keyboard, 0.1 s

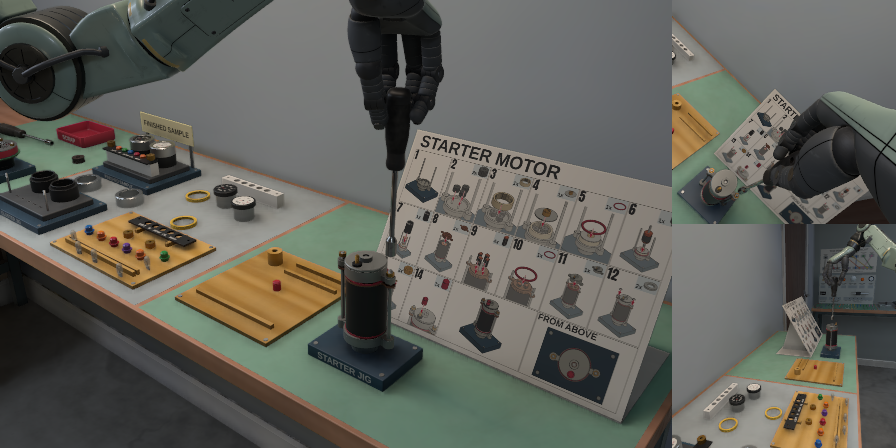R 52 220 774, 0 100 0, 47 0 88, 16, tips 19 47 148, 28 75 150, 5 89 150, -18 67 145. Base. Camera 580, 0 42 91, 100 1 0

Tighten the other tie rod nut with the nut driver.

> x14
